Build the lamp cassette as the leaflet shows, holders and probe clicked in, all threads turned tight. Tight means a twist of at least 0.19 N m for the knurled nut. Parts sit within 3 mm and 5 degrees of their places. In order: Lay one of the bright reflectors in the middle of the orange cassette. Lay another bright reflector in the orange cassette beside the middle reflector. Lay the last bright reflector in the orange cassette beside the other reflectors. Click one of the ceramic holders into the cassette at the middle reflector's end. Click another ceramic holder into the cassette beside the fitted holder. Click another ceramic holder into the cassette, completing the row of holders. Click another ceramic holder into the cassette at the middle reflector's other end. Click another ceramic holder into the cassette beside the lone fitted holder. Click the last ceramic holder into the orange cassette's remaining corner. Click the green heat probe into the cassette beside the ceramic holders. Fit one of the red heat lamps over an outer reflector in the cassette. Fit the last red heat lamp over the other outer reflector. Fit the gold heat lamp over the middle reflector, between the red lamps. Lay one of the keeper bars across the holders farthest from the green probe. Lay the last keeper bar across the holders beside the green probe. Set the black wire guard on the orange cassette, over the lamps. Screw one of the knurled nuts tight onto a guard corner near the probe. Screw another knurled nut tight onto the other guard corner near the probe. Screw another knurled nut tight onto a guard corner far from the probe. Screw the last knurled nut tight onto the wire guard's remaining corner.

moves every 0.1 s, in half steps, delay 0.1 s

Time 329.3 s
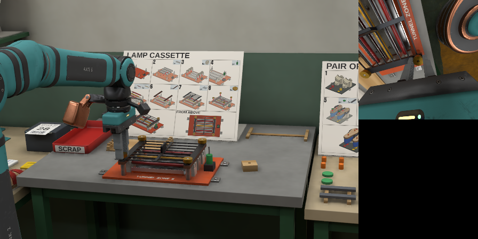C516 R454634623500600500457499410023

R499500497501644498500
R499500497501644498500
R499500497501644498500
R499500497501644498500
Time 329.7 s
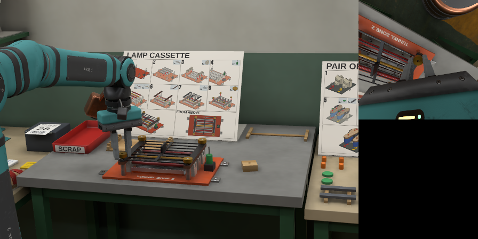C516 R454634623500600500403500476023

R499500497501644498500
R499500497501646498500
R499500497501646498500
R497500496500644500500
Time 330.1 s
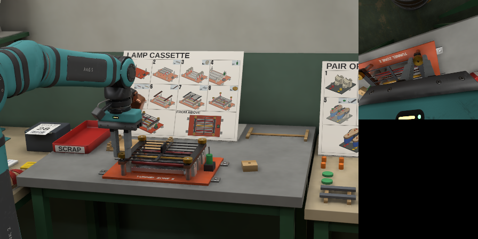C516 R454634623500600500414500552023

R497500496500644500500
R497500496500644500500
R497500496500644500500
R497500496500644500500
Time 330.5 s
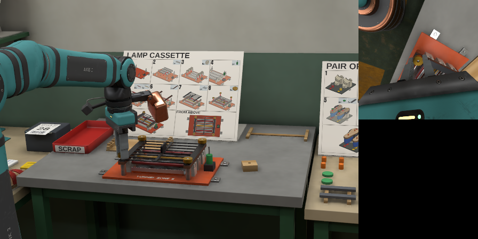C516 R454634623500600500476500597023

R497500496500644500500
R497500496500644500500
R497500496500644500500
R496500498500644500500
